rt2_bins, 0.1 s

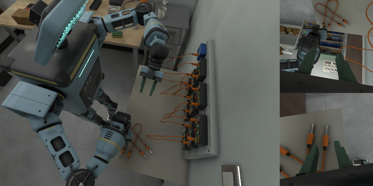R 330 -293 47, 6 -54 -84, -99 -11 0, 34. L 409 -31 287, -12 -74 -66, 99 -17 0, 42. Base. Camera 449 -366 896, -10 46 -88, 98 22 0

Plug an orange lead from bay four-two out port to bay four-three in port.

0 129 127 124 128 128 128 175 128 128 128 128 128 128 157 128 128 128
